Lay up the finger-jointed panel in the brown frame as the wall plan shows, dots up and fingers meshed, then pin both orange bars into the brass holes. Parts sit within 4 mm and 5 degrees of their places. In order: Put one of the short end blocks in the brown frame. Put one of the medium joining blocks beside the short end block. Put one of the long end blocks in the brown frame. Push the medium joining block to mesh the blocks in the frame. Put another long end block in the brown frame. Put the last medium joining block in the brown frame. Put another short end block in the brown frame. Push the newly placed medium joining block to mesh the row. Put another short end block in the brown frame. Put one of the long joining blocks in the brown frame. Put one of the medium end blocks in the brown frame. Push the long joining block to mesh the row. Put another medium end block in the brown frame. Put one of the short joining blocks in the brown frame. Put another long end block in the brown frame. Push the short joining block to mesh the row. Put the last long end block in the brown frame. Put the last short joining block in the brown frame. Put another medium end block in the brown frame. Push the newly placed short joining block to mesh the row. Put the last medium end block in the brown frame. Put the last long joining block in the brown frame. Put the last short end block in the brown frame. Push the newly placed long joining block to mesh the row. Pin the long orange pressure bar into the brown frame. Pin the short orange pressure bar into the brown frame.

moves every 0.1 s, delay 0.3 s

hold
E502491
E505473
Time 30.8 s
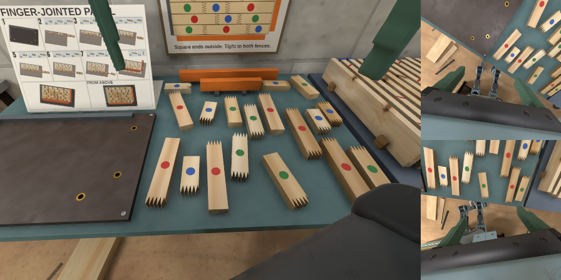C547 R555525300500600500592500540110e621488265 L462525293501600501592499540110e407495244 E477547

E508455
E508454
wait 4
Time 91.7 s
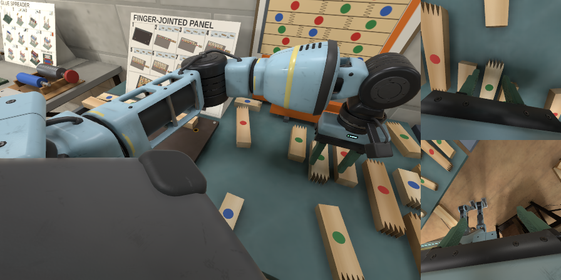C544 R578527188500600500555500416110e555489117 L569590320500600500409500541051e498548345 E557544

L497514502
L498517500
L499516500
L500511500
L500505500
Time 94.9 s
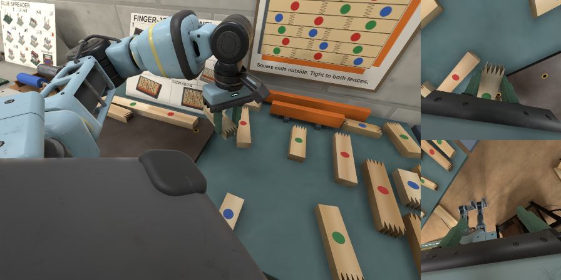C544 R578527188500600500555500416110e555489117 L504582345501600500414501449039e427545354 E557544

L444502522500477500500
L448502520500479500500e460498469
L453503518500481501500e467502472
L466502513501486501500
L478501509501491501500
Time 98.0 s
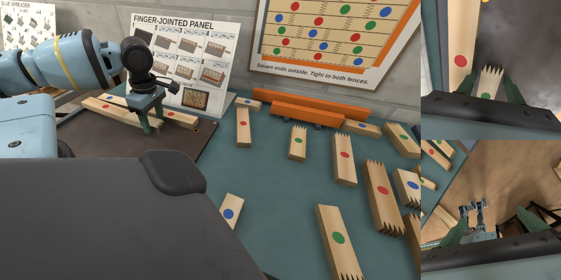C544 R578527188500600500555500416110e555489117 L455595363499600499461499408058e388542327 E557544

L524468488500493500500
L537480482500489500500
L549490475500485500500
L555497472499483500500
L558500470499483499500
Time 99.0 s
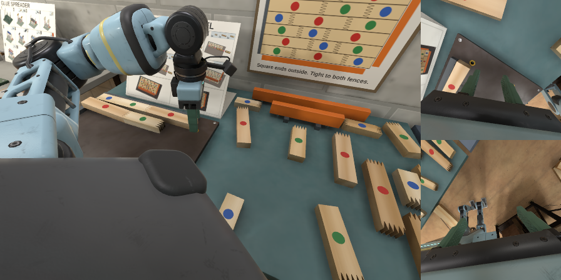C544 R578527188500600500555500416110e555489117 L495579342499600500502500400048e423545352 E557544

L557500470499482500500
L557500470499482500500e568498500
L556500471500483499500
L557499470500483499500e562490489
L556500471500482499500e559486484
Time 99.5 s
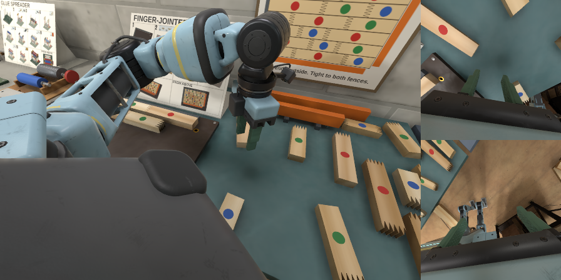C544 R578527188500600500555500416110e555489117 L526579327499600500535500406048e460545358 E557544

L556499472500482499500e556489480
L556499472500483499500e555492475
L556500472500483499500e553495471
L553500473500483499500e547494469
L547500476500485500500
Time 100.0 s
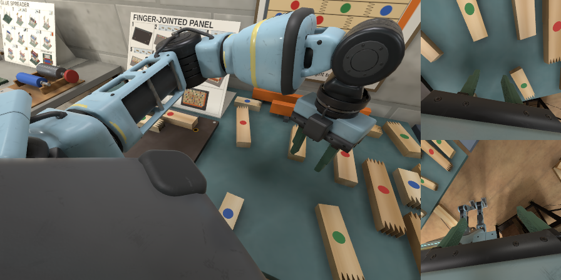C544 R578526188500600500555500416110e555489117 L557577311499600500563500423048e492540348 E557544

L536500483500489499500
L523501490500493499500
L511500496
hold
hold
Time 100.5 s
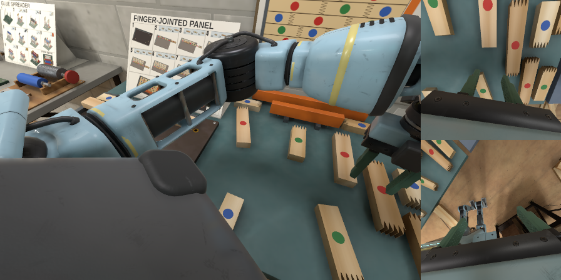C544 R578527188500600500555500416110e555489117 L579578300499600500580501440048e512538334 E557544

hold
B501499501
B505495504
B510489507
B515483511
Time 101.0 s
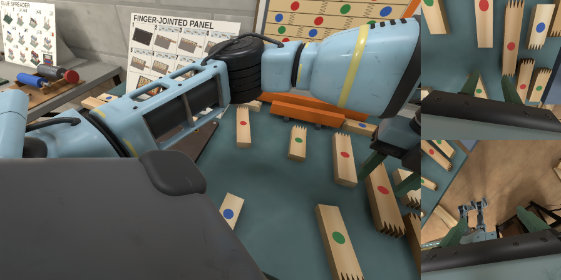C544 R578527188500600500555500416110e555489117 L580578300500600500580500440048e513538333 E557544

B519477515
B523473519
B527470521
B529467522
B531466524
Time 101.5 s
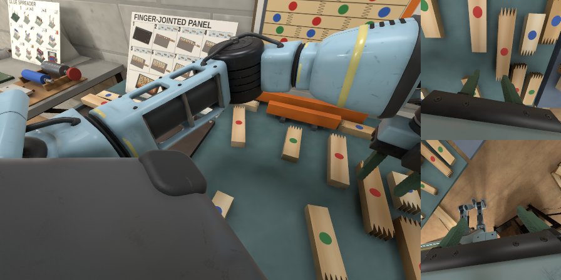C544 R578527188500600500555500416110e555489117 L580578300500600500580500440048e513538333 E557544

B531466524
L500500500500499500500 B531465524
B530466523
L500500500 B528468522
B525472520
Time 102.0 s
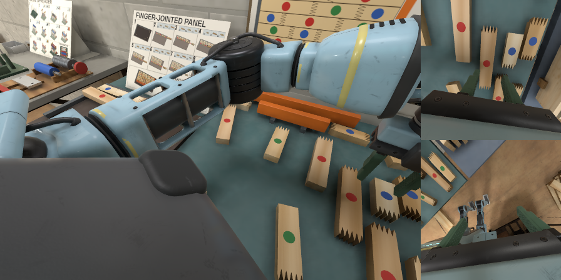C544 R578527188500600500555500416110e555489117 L580578300500600500580500440048e513538333 E557544

B521476517
B518480514
B513486510
B508491506
hold
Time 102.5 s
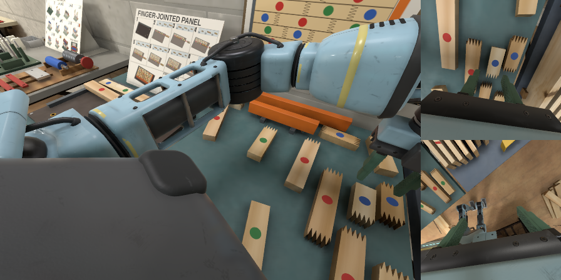C544 R578527188500600500555500416110e555489117 L580578300500600500580500441048e512538333 E557544

hold
hold
hold
hold
L501507499
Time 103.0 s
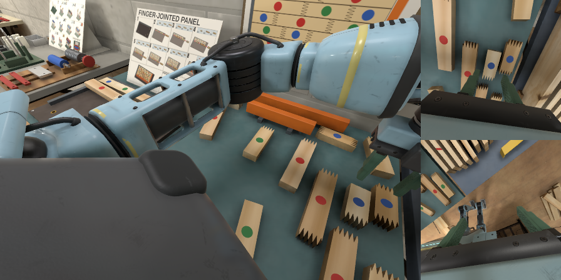C544 R578527188500600500555500416110e555489117 L580578300500600500580500441048e513538333 E557544

L501514498
L502522497
L502526496
L502523496500501500500
L501515498
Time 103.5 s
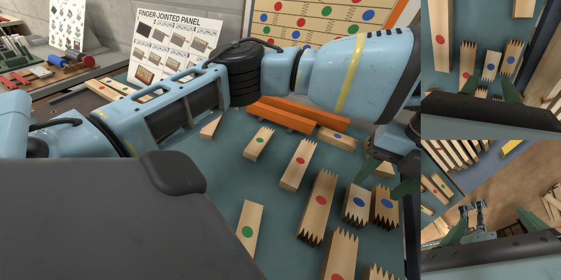C544 R578527188500600500555500416110e555489117 L580583299500600500581500441048e513541333 E557544

L501507499
L500502500
hold
hold
hold
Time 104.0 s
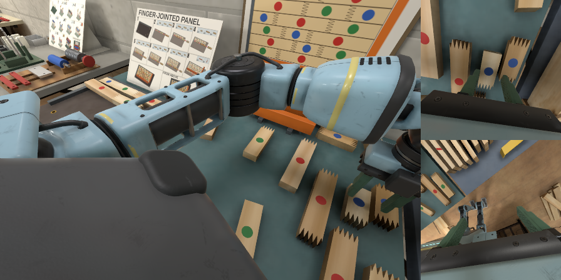C544 R578527188500600500555500416110e555489117 L581590298500600500580500440048e514545333 E557544

L506500509500500500464
L511500518
L514501524
L516502526500499500500
L513506522
L508512515e502501498
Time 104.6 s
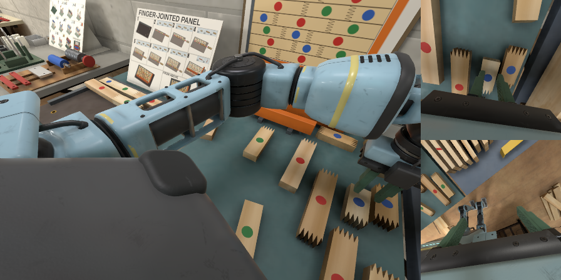C544 R578527188500600500555500416110e555489117 L585590305500600500580500440012e514545332 E557544

L504518507
L501519501
L497514496
L494505493
L493501490
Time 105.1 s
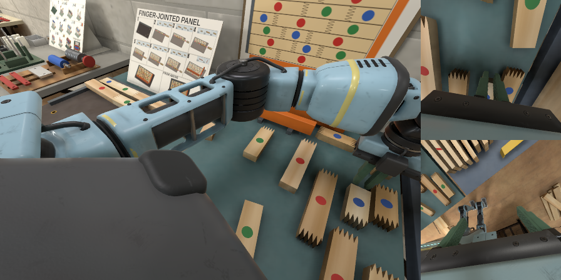C544 R578527188500600500555500416110e555489117 L589598311500600500581500441012e515548331 E557544

L493500490
L496500494
hold
hold
L501494501
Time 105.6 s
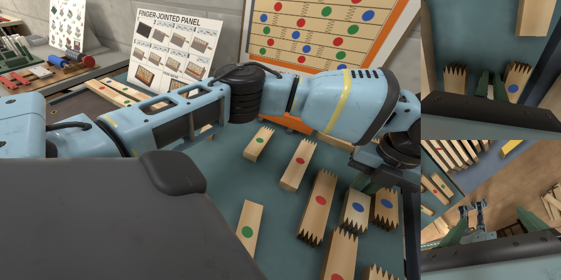C544 R578527188500600500555500416110e555489117 L586599307500600500581500441012e514549332 E557544

L502485502
L501473501
L499464499
L495465494
L490472486500500500540e497483502
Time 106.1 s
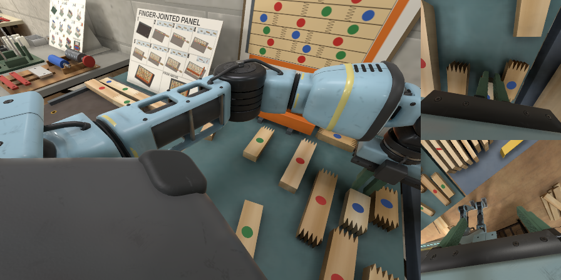C544 R578527188500600500555500416110e555489117 L586593308500600500581500441012e514546332 E557544

L483487477500500500540
L478499470500500500537
L479510471
L484516478
L490519486
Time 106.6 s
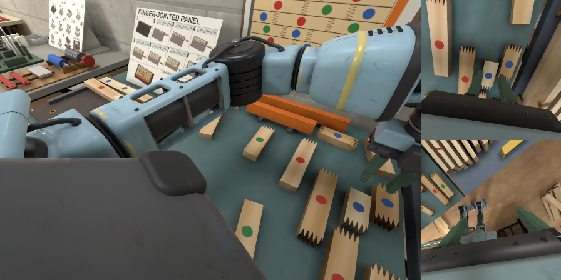C544 R578526188500600500555500416110e555489117 L579581298501600500580500441047e513540333 E557544

L495517493
L499510498
hold
L500500500
hold
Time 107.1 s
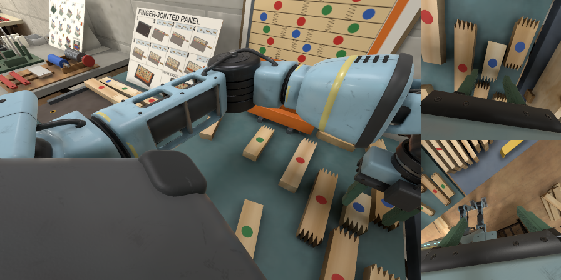C544 R578526188500600500555500416110e555489117 L574589292500600500581500441056e512544334 E557544

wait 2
L500511500
L499521500500501500500
L499523500
L500518500e498506501
L500510500
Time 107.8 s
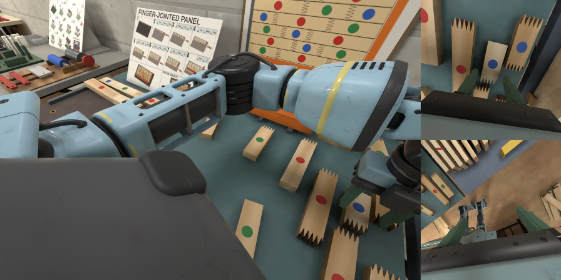C544 R578526188500600500555500416110e555489117 L574593292500600500580500440056e512547335 E557544

hold
L500501500
L500500500500500500476
hold
hold
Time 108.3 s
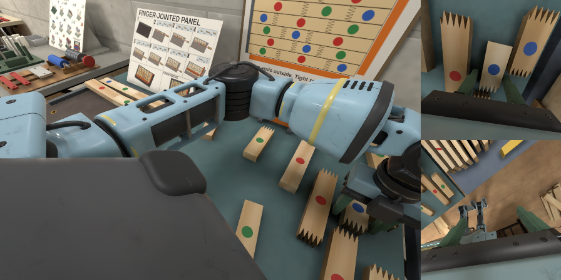C544 R578527188500600500555500416110e555489117 L574599292500600500580500440056e511549335 E557544

hold
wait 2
L500489500500500500504
L500476500
L497464502500501500500
L492458506500503501500
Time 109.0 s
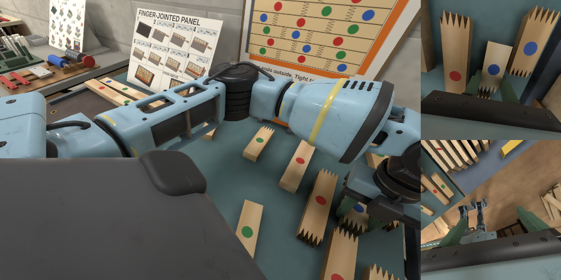C544 R578527188500600500555500416110e555489117 L574599292500600500580500440039e511548335 E557544

L480465514500507500500
L468478522500511500500e472489523
L457491530500515500500e458496531
L450499535500518501500e449503533
L447502537500518501500e445507530
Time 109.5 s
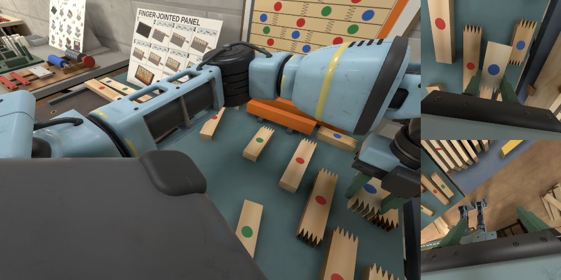C544 R578527188500600500555500416110e555489117 L568581296501600500575500434039e504540341 E557544

L446503537500518501500e441507526
L446503537500519501500e439507521
L447503537500519501500e436505516
L446503537500519501500e434503510
L446502538500519500500e431502504
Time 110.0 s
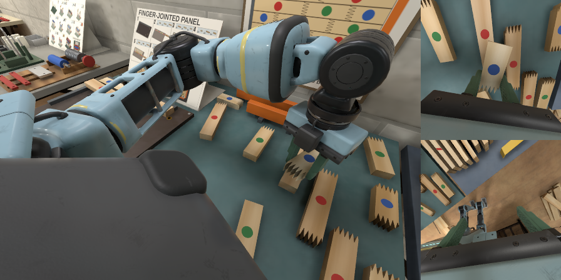C544 R578527188500600500555500416110e555489117 L540580314501600500550500413039e474543356 E557544

L446503538500518500500
L445503538501518501500
L446502537501519501500
L447502536501519501500
L446503537501519500500
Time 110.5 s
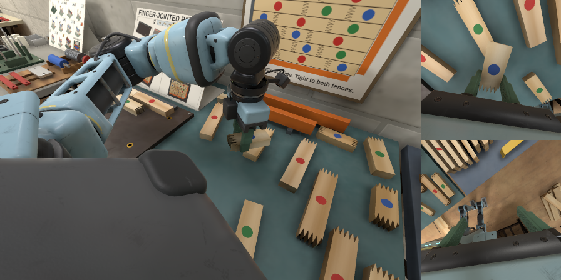C544 R578527188500600500555500416110e555489117 L511582334501600500517499401039e437544356 E557544

L446503537500518500500
L446502538500518501500
L446502537501519501500e460499472
L446502537501519501500
L447502536501519501500
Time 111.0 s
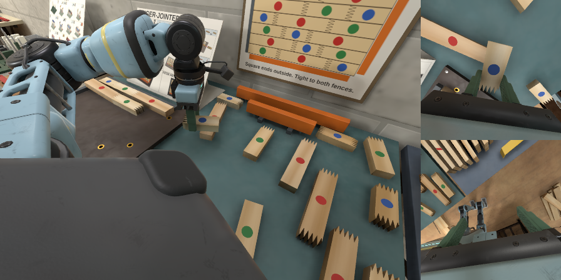C544 R578527188500600500555500416110e555489117 L482583353500600499483499402039e406543343 E557544

L450502534501518501500
L454502531501516500500e483501482
L466502523500512500500e490503489
L478501515500508501500
L490500507
